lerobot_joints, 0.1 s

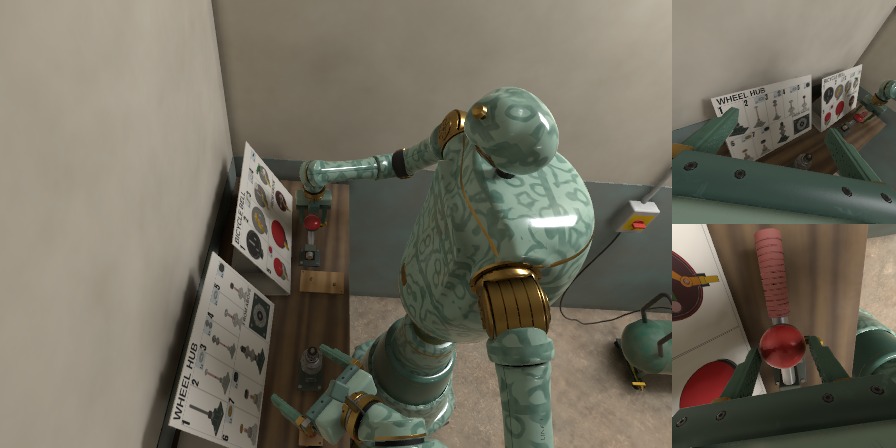R joints 14 33 -19 97 77 -120 -35, 389 -320 90, 0 1 -100, -100 -9 0, 61. L joints -17 56 39 131 -105 73 -40, 385 333 434, 68 -58 -44, -65 -76 1, 110. Torso joints 509. Base. Camera 383 608 1177, -5 -64 -76, -100 -1 8
{"right_j1.pos": 13.6, "right_j2.pos": 33.4, "right_j3.pos": -19.1, "right_j4.pos": 97.0, "right_j5.pos": 77.0, "right_j6.pos": -119.5, "right_j7.pos": -34.7, "right_grip.pos": 55, "left_j1.pos": -17.5, "left_j2.pos": 55.7, "left_j3.pos": 38.8, "left_j4.pos": 131.3, "left_j5.pos": -105.3, "left_j6.pos": 72.6, "left_j7.pos": -40.4, "left_grip.pos": 100, "t1.pos": 509.4, "forward.pos": 0.0, "left.pos": 0.0, "turn_left.pos": 0.0}

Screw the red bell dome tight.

{"right_j1.pos": 14.9, "right_j2.pos": 36.2, "right_j3.pos": -22.7, "right_j4.pos": 97.3, "right_j5.pos": 78.2, "right_j6.pos": -116.8, "right_j7.pos": -63.5, "right_grip.pos": 55, "left_j1.pos": -17.4, "left_j2.pos": 55.7, "left_j3.pos": 38.8, "left_j4.pos": 131.3, "left_j5.pos": -105.3, "left_j6.pos": 72.7, "left_j7.pos": -40.3, "left_grip.pos": 100, "t1.pos": 508.8, "forward.pos": 0.0, "left.pos": 0.0, "turn_left.pos": 0.0}
